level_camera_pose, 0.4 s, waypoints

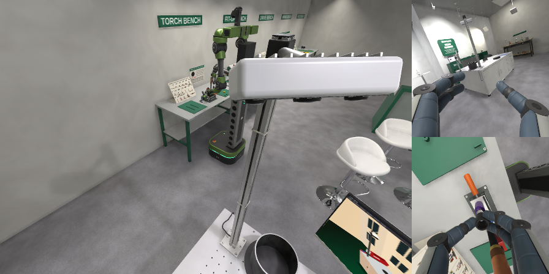R 123 844 2488, 3 100 -5, 50 -5 -86, 11, tips 0 -14 144, 12 13 145, -12 15 145. L -5 874 1930, 4 -7 -100, -92 39 -7, 55, tips 0 37 145, 12 -35 146, -12 -36 146. Base. Camera 1866, 1 59 81, 100 -1 0
R531711872503600495550495414011t500500500i500500500m500500500 L499719732504493400408539493055t500500500i500500500m500500500 B500500500

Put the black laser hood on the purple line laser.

R531716872501600494550494414000t500525487i500477488m500474486 L499719733504493400408539493055
